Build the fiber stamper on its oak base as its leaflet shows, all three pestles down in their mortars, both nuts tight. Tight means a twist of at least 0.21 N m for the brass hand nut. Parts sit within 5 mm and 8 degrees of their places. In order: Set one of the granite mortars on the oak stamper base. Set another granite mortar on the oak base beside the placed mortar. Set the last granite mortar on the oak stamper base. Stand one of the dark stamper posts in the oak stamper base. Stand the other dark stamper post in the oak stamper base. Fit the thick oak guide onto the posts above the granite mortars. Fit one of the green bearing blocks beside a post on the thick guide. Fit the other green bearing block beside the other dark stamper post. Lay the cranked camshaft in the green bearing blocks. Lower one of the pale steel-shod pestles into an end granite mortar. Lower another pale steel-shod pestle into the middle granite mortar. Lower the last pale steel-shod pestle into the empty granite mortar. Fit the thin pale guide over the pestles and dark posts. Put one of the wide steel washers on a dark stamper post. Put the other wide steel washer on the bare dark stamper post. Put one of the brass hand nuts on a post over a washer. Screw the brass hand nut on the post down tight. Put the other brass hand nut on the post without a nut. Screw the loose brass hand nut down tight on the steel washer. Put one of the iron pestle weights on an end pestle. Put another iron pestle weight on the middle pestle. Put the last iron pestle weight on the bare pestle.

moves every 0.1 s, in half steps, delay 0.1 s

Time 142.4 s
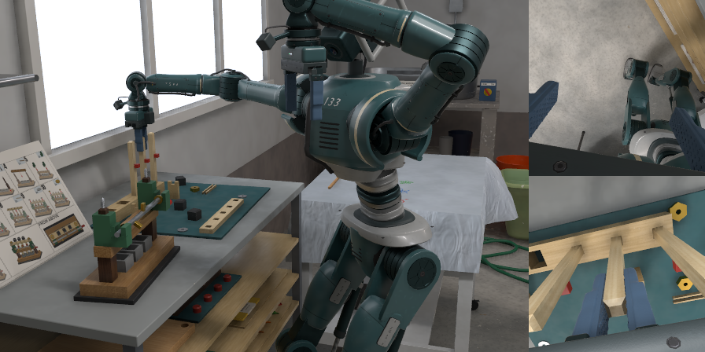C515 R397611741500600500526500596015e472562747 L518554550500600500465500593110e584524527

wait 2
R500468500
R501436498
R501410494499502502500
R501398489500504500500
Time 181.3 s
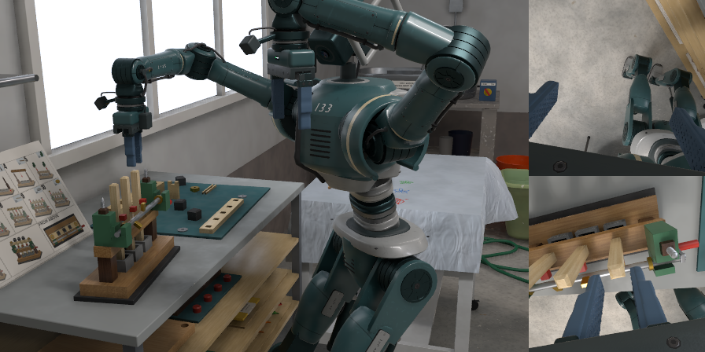C515 R420591611498600500518500598027e453537680 L511554528500600500464500593110e577524506

B500500458
B500500446
B501500437
B501500431
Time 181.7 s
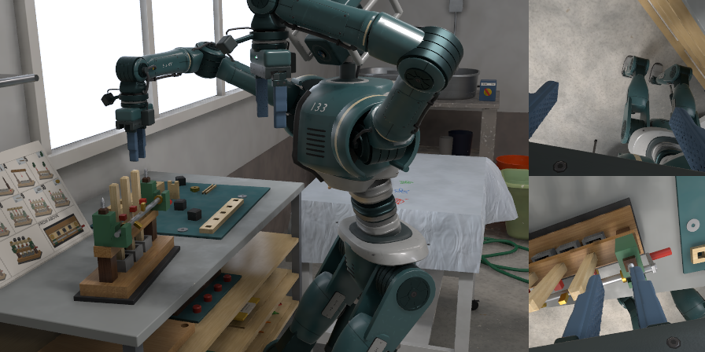C515 R419591630498600501531500595027e463537696 L498554535500600500478500598110e557524504

B501500428
B500500427
B500500430
B500500437
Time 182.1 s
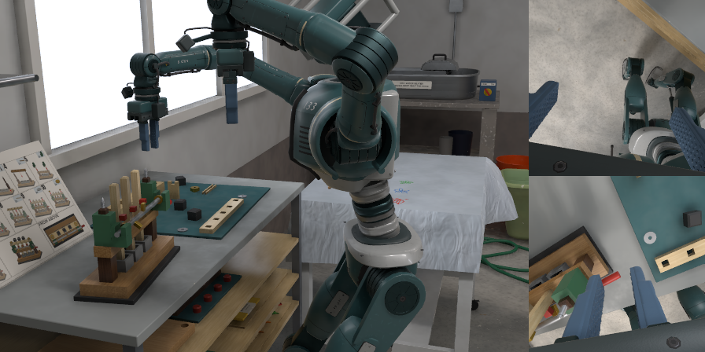C515 R422591656498600501549500587027e476537710 L481554548500600500497500600110e537524505

B501500446
B501500457
B500500470
B500500485
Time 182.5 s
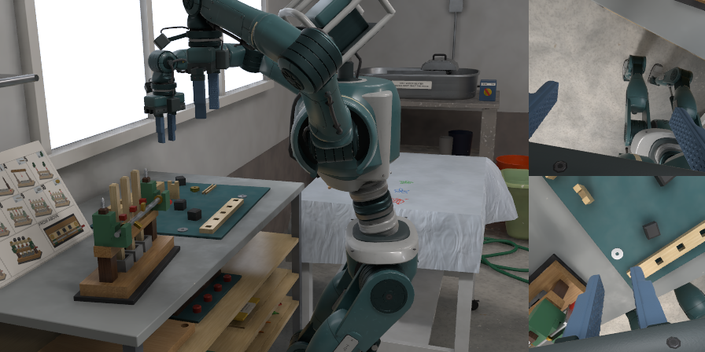C515 R430591679499600501564500577027e493537723 L468554562500600500515500599110e514524510

hold
hold
hold
hold
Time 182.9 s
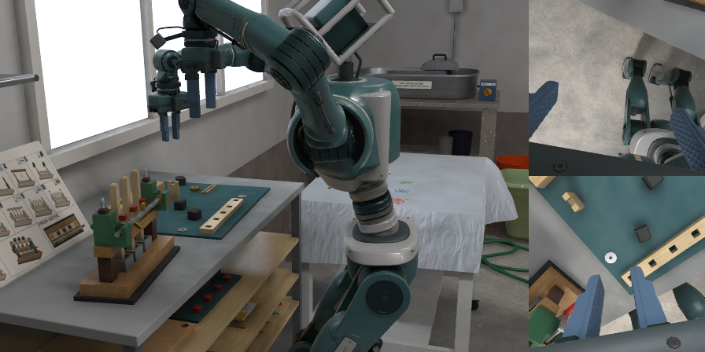C515 R431591681499600501565500576027e493537724 L467554563500600500516500599110e514524510

R502502501500496500533
R511512504500482500500
R521526507500462500500
R533538511500444500500
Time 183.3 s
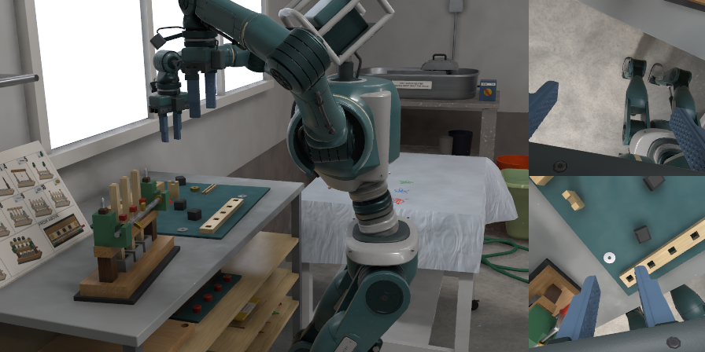C515 R432592681499600501560500580039e494537725 L467554563500600500516500599110e514524511

R538544514500434500500
R541546514500430500500
R541546514501430498500
R540548515499430497500
